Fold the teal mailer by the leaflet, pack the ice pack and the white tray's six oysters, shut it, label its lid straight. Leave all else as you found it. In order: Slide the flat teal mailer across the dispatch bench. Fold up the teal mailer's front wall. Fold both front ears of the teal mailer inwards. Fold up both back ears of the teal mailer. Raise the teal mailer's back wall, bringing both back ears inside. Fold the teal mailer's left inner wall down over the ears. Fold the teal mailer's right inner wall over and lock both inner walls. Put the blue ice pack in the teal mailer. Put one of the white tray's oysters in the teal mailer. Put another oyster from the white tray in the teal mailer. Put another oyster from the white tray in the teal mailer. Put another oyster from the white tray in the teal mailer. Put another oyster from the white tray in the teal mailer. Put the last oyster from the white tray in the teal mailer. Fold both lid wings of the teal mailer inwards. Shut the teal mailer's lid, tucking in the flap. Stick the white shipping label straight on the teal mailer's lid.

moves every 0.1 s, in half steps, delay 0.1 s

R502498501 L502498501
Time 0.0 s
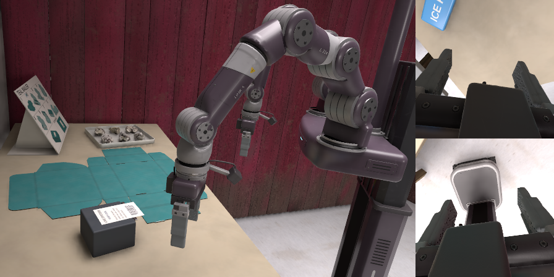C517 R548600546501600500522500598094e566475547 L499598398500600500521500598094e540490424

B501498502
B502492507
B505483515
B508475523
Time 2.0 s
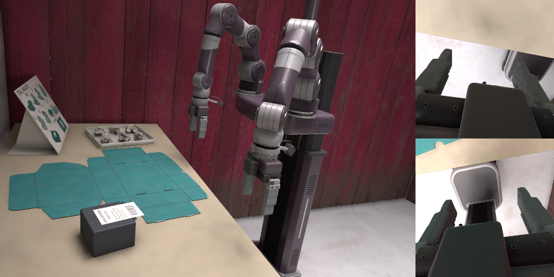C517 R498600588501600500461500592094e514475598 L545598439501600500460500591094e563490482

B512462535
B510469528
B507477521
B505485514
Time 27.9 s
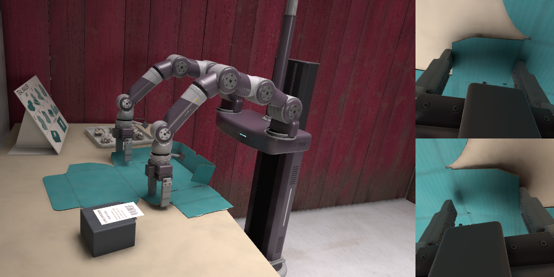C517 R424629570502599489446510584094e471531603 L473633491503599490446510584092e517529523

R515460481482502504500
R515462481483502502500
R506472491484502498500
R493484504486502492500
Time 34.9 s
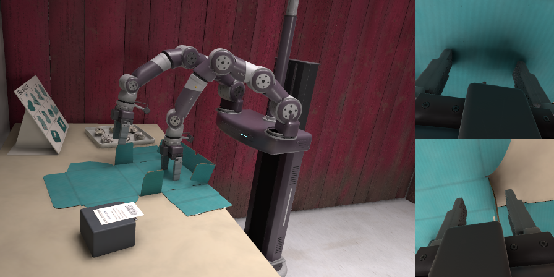C517 R422608557488599493446499584061e479520598 L477634547500600500446500584094e514517552

R497558512499502498492
R499558510498500499492
R500556508500500500492
R501546504500500500492
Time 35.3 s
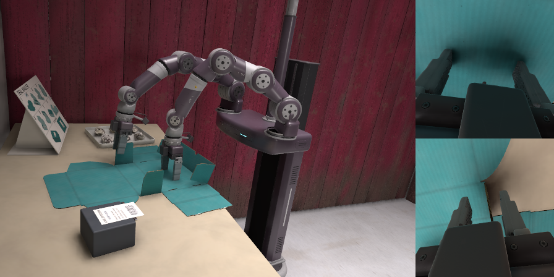C517 R421621559489599492446500584041e476526598 L477634547500600500446500584094e514517552

R499528502500500500492 L500514500
R503506503500500500492 L500518500
R518486509501500498492
R535476518503500497492
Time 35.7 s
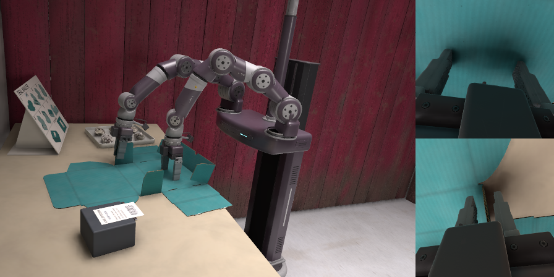C517 R422625560489599493446500584025e475530598 L477634547500600500446500584094e514517552

R543474524503500495492
R546480529503500495492
R548488529503500495493
R550494530504500493495
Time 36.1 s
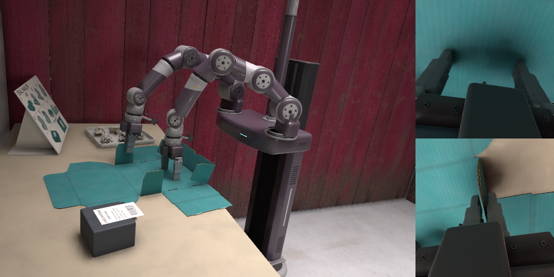C517 R431621566492600494447500584010e479520600 L477634547500600500446500584094e514518552

R549502532504500493496
R551512532506500493500
R551524532506500491500 L500516500
R551534532505500491497 L501514498
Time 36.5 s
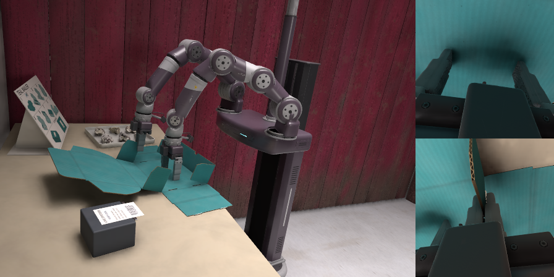C517 R442620572495600497446500584007e483514602 L477634547500600500446500584094e514518552

R546542529504500493500 L500510500
R541550525506500493500 L500508500
R526550517504500493500
R514546510
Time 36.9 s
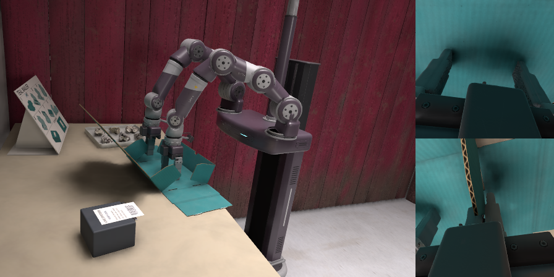C517 R451627578498600499447500585008e484513603 L477634547500600500446500584094e514518552

R503532503
hold
R499510498
hold
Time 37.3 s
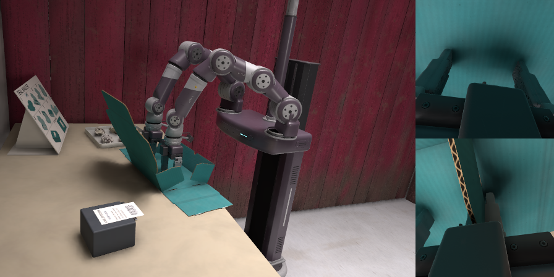C517 R452631579499600499447500584006e483516602 L476634547500600500446500584094e514518552

L502504499
L502480499
L502448501
L502416501
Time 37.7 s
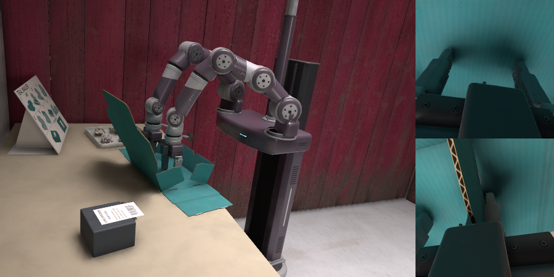C517 R452631579499600499446500584006e483516602 L477631547500600500446500584094e514516552

L505402497500500500491
L506406477
L509420451500500500492
L514448423499498502500
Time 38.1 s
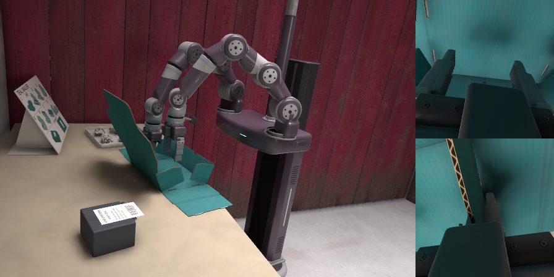C517 R452631579499600499446500584006e483516602 L477611544499600500446500584077e523503552

L517476405498498501492
L520490396498498501500
L519492397498498501492
L518494410
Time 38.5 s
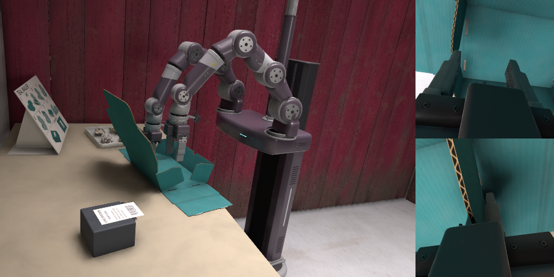C517 R452631579499600499446500584006e483516602 L481606523498600499445499583061e529499542

L515494429498500501492
L509496459
L504498486498500501492
hold
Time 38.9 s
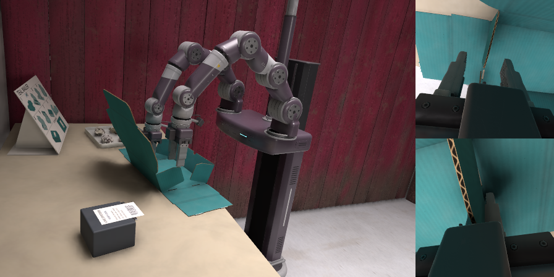C517 R452631579499600499447500584006e483516602 L484605511497600499445499583045e531500535

hold
L498520499
L496542499499498498493
L496554501
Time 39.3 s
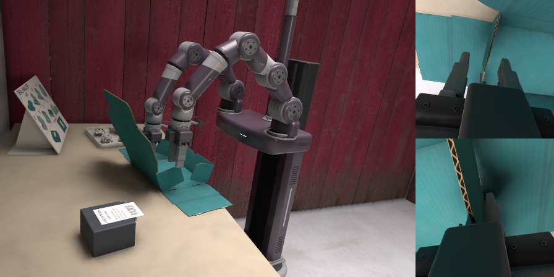C517 R452631579499600499446500584006e483516602 L483609511497600498444500583038e531501535

L495556503500500500488
L497552505499500502500
L498544506
L501524504
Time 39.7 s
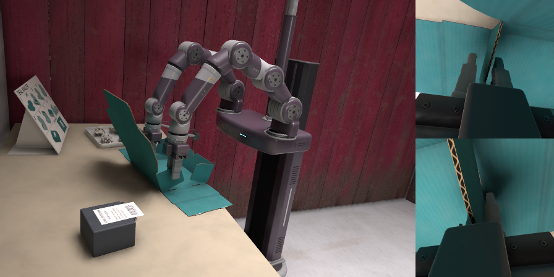C517 R452631579499600499446500584006e483516602 L482621511497600498444500583026e525509533

L501506502
hold
L500498500500500500474
L500498500
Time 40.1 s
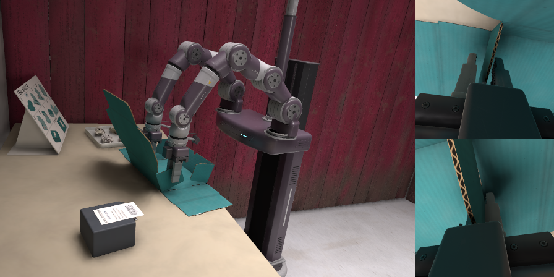C517 R452631579499600499446500584006e483516602 L482623512497600498444500583026e524511532

hold
hold
R500504500502500499509 L504500501
L514508510501498498500
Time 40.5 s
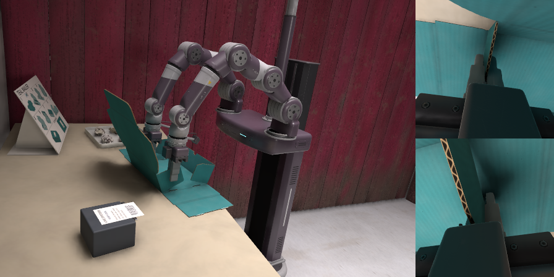C517 R452632579500600499447501585007e483516602 L482623512497600498444500583006e524511532

L523518521501498496500
R499498498500498500500 L533530525502500494500
R493496496 L533536523504502493500
R491496495500496500500 L526538519
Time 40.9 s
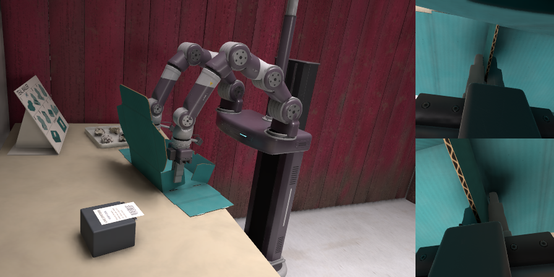C517 R451632578500600500446500584015e483517602 L485625515497600498443500582007e524510533

R491496495 L517536513
R493498496500498500500 L511528507
hold
hold
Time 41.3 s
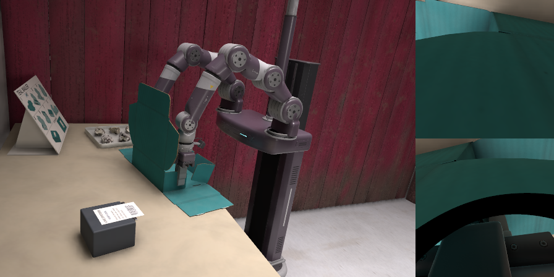C517 R450631578500600500444500583015e482517602 L488628517499600499444500583007e523512533

R500498500500500500485
hold
hold
hold
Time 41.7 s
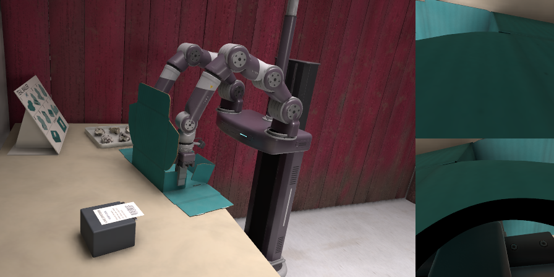C517 R450632578500600500443500582007e482518602 L488628517499600499444500583006e523512533

L507522504501500496519
R500502500
R500504500 L501504502500500500503
L501468502
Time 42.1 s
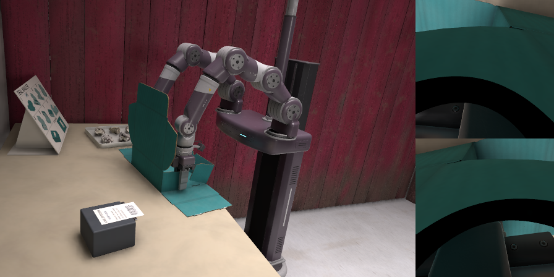C517 R449632577500600500444500583007e482517602 L489632517501600499444501583026e522514533

L501440502
L501416502
L501406502501502498504
L501412502
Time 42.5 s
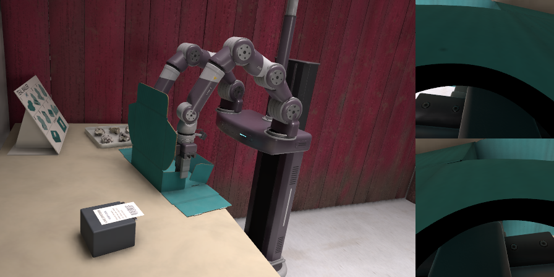C517 R449632577500600500444500583007e482517602 L489617518500600499444501583030e527506535

L501428502
L500458500
hold
hold
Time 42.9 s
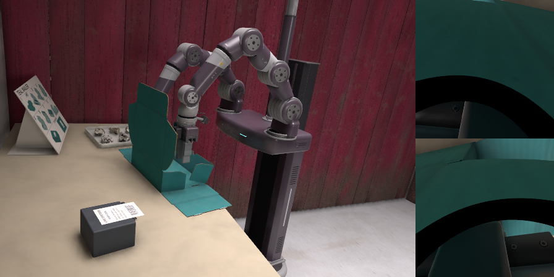C517 R449632577500600500444500583007e482517602 L489605517500600499444501583030e533497538

hold
L501498502
hold
R502502501 L509498488502498507500
R500496500 L525498467507498514500
R500492500 L542498443511498522497
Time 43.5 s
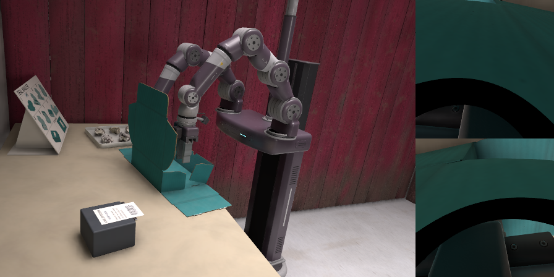C517 R449632577500600500444500583007e482517602 L490605517499600500444499583030e534497537

L557496420515498531500
L566494408515496537500
L569494405515496537500
L570500403515496535494
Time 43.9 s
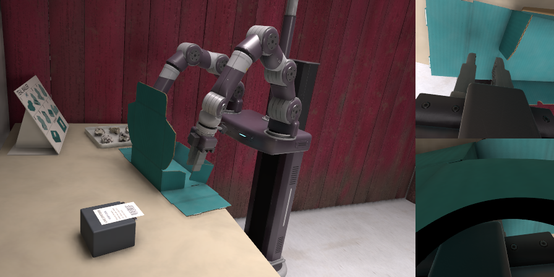C517 R449631577501600500444500583007e482517602 L501605501477597510444478580027e547495526

L564514407516498531500
R500500500496500499500 L555532419514500524497
R499500502489500495500 L545552433512500516500
R497498503484500491500 L530562456511500507497
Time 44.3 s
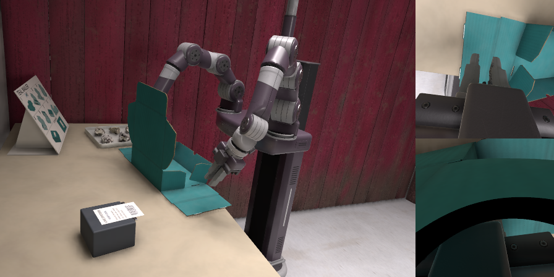C517 R449631577501600500444501583007e482517602 L515608481455587521450456575018e559503508

R497498505482500489500 L510562484505500503500
R498500506482500489500 L499544502
R501500504482500491500 L498520506500500500500
R499498504485500494500 L494508513
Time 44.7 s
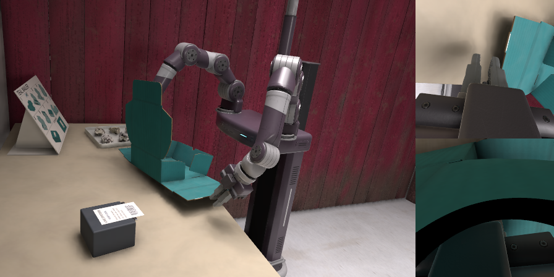C517 R449631577509599488445515582007e479518606 L519620475451583526452449572015e561515498

R499498502491502495500 L485514527
L478518537
R502500501498500499500 L475518541
R502498501501500502500 L474504543
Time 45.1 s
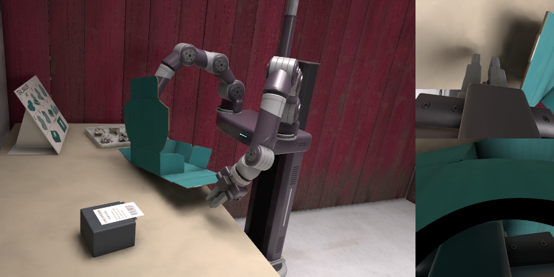C517 R449631578512598482446521581007e477518608 L516624479451583526452449572015e558516499

R502498501505500505500 L477478541
R502498501509500506500 L475462545503500503518
R502498501510500509500 L470458552509500506500
R502500499510498509500 L464466557512500507528
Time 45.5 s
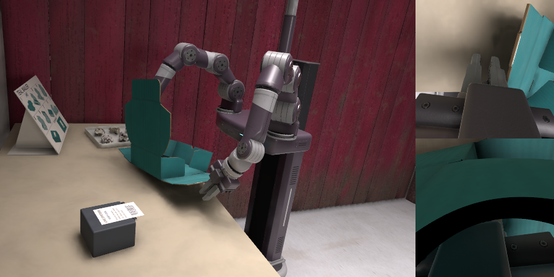C517 R449631578509599488445516582007e479518607 L510621488451583527452449571023e554512504

R502498499510498509500 L461476560516502510500
R502506499510500511500 L461482562516502510522
R501514498510500511500 L463486562514500510500
R502514499509498506500 L463486562511500507500
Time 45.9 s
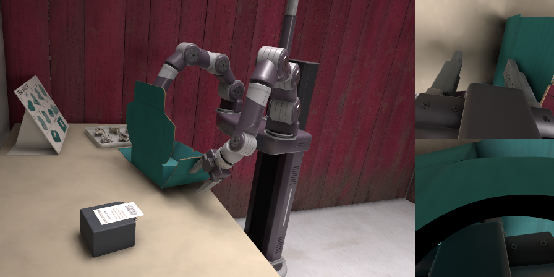C517 R449631577503600496445505583007e481517603 L502615501445576535456438566072e551510508

R504512501e503512488 L463484561507500506500e472490521
Re498510493 L461488560505500503493e485492510
L462494558502500501500
L468506551492504490491
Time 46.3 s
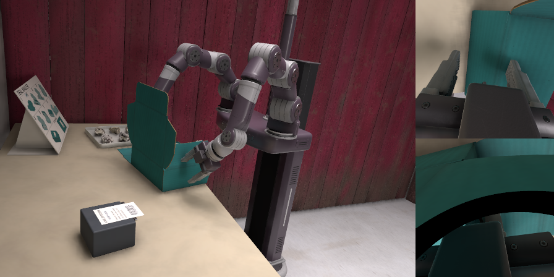C517 R449632577501600499445502583007e482518602 L494613514442572539459433562067e545508513

L478522537479510472500
R505512503502496501500 L486524523477508469500
L491516512486504484500
hold
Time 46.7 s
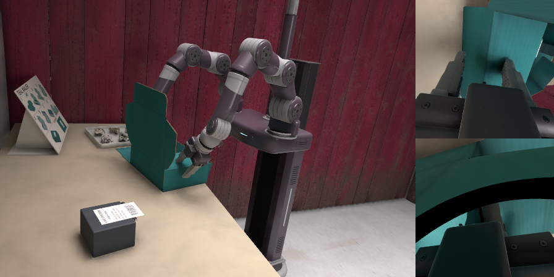C517 R449632577500600500446500584008e481518601 L489615520456583533453447571057e539505522

hold
L496512507
R505514503
R505520503 L495506511
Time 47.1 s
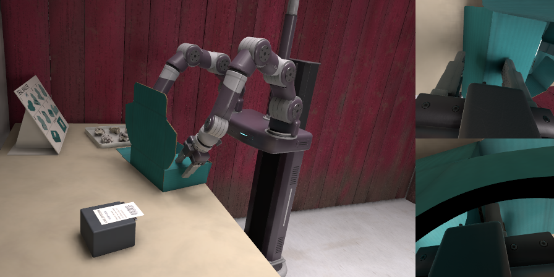C517 R449632577500600500446500584008e481518601 L489615520457584533453448572057e538505523

R505526503 L496500515497498497500
R505528503 L497500520497494497500
L499506518499494498500
L500512515499496498500
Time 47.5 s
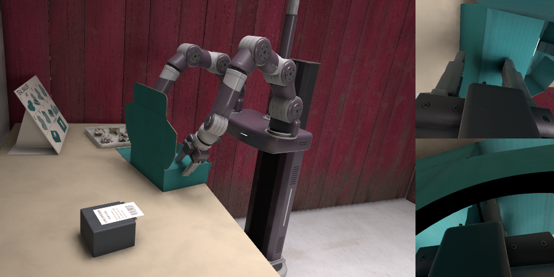C517 R448632577499600499446500584007e481518601 L489614523457585531451449571057e538503525

L501518513499496498500
L499518510
L500514508499502498497
hold
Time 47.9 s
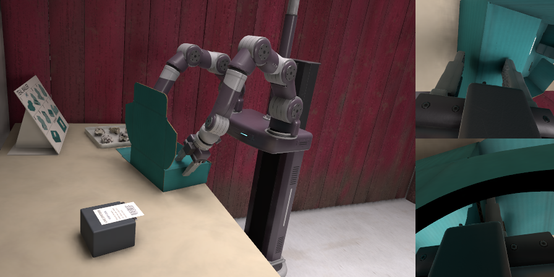C517 R449632577499600499446500584007e481518601 L489615524455584530449449569058e538504525

hold
hold
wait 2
R507522504501496498518
R505498503
